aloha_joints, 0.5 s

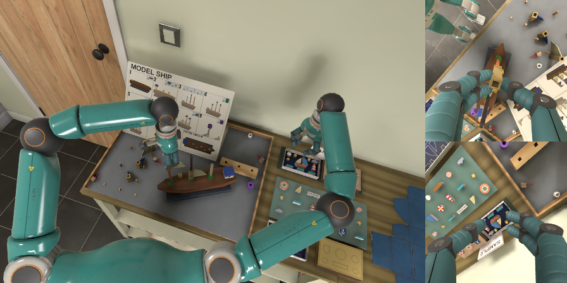R joints 139 99 -97 71 104 -105 -33, 486 -544 1046, 1 0 -100, 83 55 1, 29, tips 0 -24 145, 12 23 147, -12 23 147. L joints 151 35 -86 84 -51 93 104, 411 -67 1068, -6 2 -100, 92 40 -5, 8, tips 0 13 145, 12 -12 147, -12 -11 146. Torso joints 377. Base. Camera -24 -143 1839, 55 -8 -83, -2 -100 8
[2.635, 0.611, -1.504, 1.458, -0.894, 1.628, 1.807, 0.06, 0.000, 0.013, 0.145, 0.012, -0.012, 0.147, -0.012, -0.011, 0.146, 2.421, 1.730, -1.698, 1.235, 1.816, -1.835, -0.575, 0.23, 0.000, -0.024, 0.145, 0.012, 0.023, 0.147, -0.012, 0.023, 0.147, 0.377, 0.000, 0.000, 0.000]

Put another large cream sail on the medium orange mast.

[2.547, 0.605, -1.581, 1.595, -0.975, 1.458, 1.857, 0.00, 0.000, 0.003, 0.140, 0.012, 0.000, 0.142, -0.012, -0.007, 0.144, 2.420, 1.729, -1.698, 1.235, 1.816, -1.834, -0.575, 0.23, 0.000, -0.024, 0.145, 0.012, 0.024, 0.147, -0.012, 0.022, 0.147, 0.378, 0.000, 0.000, 0.000]
